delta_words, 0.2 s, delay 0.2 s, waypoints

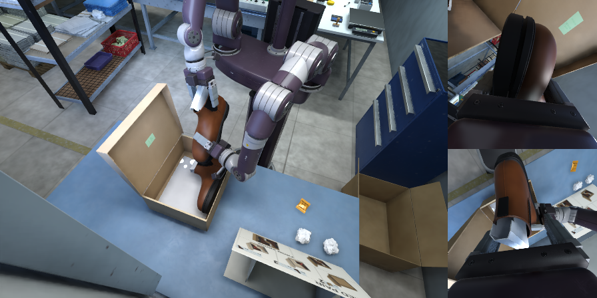R -51 549 626, 18 96 -23, 80 -28 -53, 86. L -57 691 554, -68 13 72, -49 -81 -32, 83. Base. Camera 1727, 3 80 59, 100 -4 0

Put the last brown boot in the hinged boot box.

R left 11 up 52 away 12 tipaway 0 close 1 L left 1 up 1 tipaway 1 ccw 1 tipright 1 close 10
